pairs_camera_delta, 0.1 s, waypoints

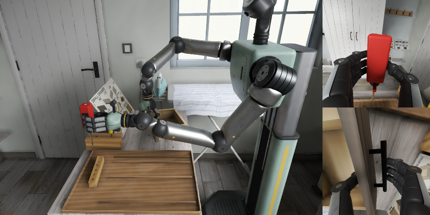R -73 85 1284, 3 90 42, -97 13 -21, 47, tips 0 -34 145, 23 30 146, 0 31 146, -23 31 146. L -309 49 938, -100 -4 9, 9 -43 90, 35, tips 0 28 145, 23 -25 146, 0 -25 146, -23 -25 146. Base. Camera 725, -2 -91 -42

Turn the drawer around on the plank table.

R: position x=+10 y=+7 z=-21 rotation rx=-0.1 ry=-14.7 rz=-8.1 grip=-15 thumb thumb_x=+0 thumb_y=+38 thumb_z=-15 index index_x=+0 index_y=-20 index_z=-6 middle middle_x=+0 middle_y=-21 middle_z=-5 ring ring_x=+0 ring_y=-21 ring_z=-5 | L: position x=+0 y=-1 z=+0 rotation rx=-0.2 ry=+0.1 rz=+0.0 grip=-14 thumb thumb_x=+0 thumb_y=-36 thumb_z=-17 index index_x=+0 index_y=+18 index_z=-6 middle middle_x=+0 middle_y=+19 middle_z=-6 ring ring_x=+0 ring_y=+21 ring_z=-7 | base forward=+0 left=+0 turn_left=+0.0
